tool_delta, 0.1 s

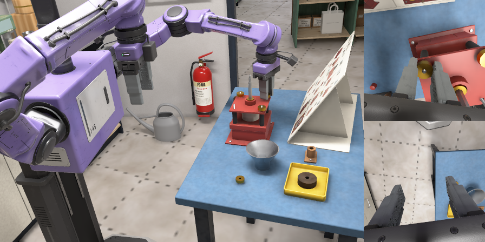R -131 342 751, 0 100 0, 22 0 98, 66. L 232 569 1124, 1 100 0, -68 1 -73, 24. Base. Camera 710, -6 50 87, 99 11 0

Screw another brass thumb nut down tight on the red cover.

R501500500500500500500 L500502499500500443515 B500500500
